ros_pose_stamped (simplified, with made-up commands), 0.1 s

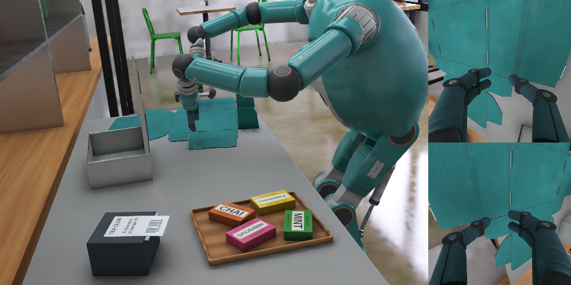R 566 -181 64, 1 48 -88, 1 88 48, 30, tips 0 -25 146, 12 22 147, -12 22 147. L 568 200 62, 0 -48 -88, 0 88 -48, 30, tips 0 25 146, 12 -22 147, -12 -22 146. Base. Camera 443 1693 550, 4 -93 -35, -100 -1 -8
right_pose: {position: {x: 0.5662, y: -0.1809, z: 0.0640}, orientation: {x: 0.005, y: 0.968, z: 0.250, w: 0.004}}
right_gripper: {position: 0.0300}
right_thumb: {thumb_x: 0.0000, thumb_y: -0.0246, thumb_z: 0.1457}
right_index: {index_x: 0.0115, index_y: 0.0225, index_z: 0.1465}
right_middle: {middle_x: -0.0115, middle_y: 0.0225, middle_z: 0.1465}
left_pose: {position: {x: 0.5681, y: 0.1997, z: 0.0620}, orientation: {x: -0.002, y: -0.969, z: 0.247, w: 0.000}}
left_gripper: {position: 0.0299}
left_thumb: {thumb_x: 0.0000, thumb_y: 0.0245, thumb_z: 0.1459}
left_index: {index_x: 0.0115, index_y: -0.0225, index_z: 0.1465}
left_middle: {middle_x: -0.0115, middle_y: -0.0224, middle_z: 0.1465}
base: {forward: 0.0000, left: 0.0000, turn_left: 0.000}

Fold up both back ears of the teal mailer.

right_pose: {position: {x: 0.6066, y: -0.1840, z: 0.0522}, orientation: {x: 0.005, y: 0.975, z: 0.224, w: 0.004}}
right_gripper: {position: 0.0302}
right_thumb: {thumb_x: 0.0000, thumb_y: -0.0248, thumb_z: 0.1454}
right_index: {index_x: 0.0115, index_y: 0.0228, index_z: 0.1466}
right_middle: {middle_x: -0.0115, middle_y: 0.0228, middle_z: 0.1466}
left_pose: {position: {x: 0.6088, y: 0.2018, z: 0.0484}, orientation: {x: 0.000, y: -0.975, z: 0.221, w: 0.000}}
left_gripper: {position: 0.0300}
left_thumb: {thumb_x: 0.0000, thumb_y: 0.0248, thumb_z: 0.1460}
left_index: {index_x: 0.0115, index_y: -0.0219, index_z: 0.1467}
left_middle: {middle_x: -0.0115, middle_y: -0.0224, middle_z: 0.1462}
base: {forward: -0.0001, left: 0.0000, turn_left: 0.000}
